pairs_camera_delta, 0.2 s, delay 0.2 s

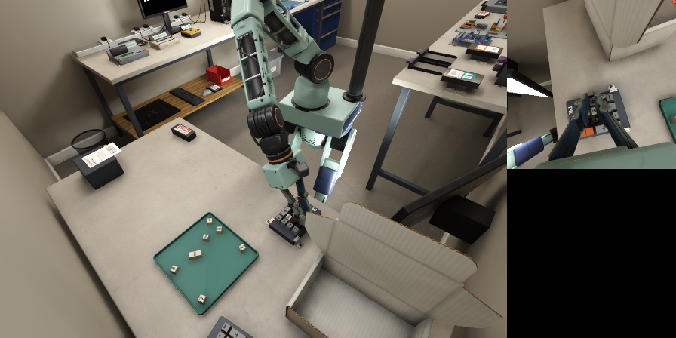R 140 127 697, 40 84 36, -69 53 -49, 13. Base. Camera 642, -7 -71 -70

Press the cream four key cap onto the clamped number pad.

position x=+0 y=-1 z=-1 rotation rx=+0.1 ry=+0.0 rz=+0.0 grip=+15 | base forward=+0 left=+0 turn_left=+0.0
